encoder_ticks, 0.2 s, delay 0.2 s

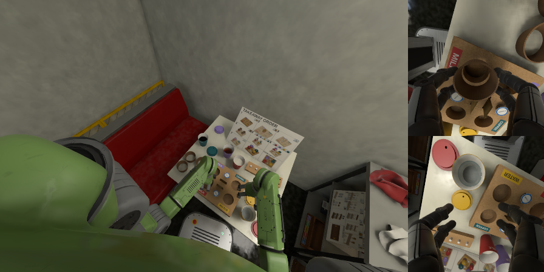R joints -11 -44 54 88 138 121 50, 331 -150 157, 0 0 -100, -16 99 0, 81, tips 19 -49 146, 18 49 146, -18 49 147, -18 -49 147. L joints -22 -21 23 89 143 112 -8, 348 91 78, 0 0 -100, 99 11 0, 63, tips 19 39 146, 18 -40 146, -18 -41 146, -18 40 147. Torso joints 845. Base. Camera 99 24 932, 55 19 -82, 33 -95 0
1926,1547,2662,3051,3623,3427,2619,81,19,-49,146,18,49,146,-18,49,147,-18,-49,147,1799,1812,2310,3063,3679,3320,1952,63,19,39,146,18,-40,146,-18,-41,146,-18,40,147,845,0,0,2048

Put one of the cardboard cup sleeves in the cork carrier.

1926,1547,2662,3051,3623,3427,2619,82,19,-49,146,18,49,146,-18,49,147,-18,-49,147,1800,1820,2295,3050,3694,3290,1966,48,19,34,146,18,-32,146,-18,-33,146,-18,33,146,845,0,0,2048
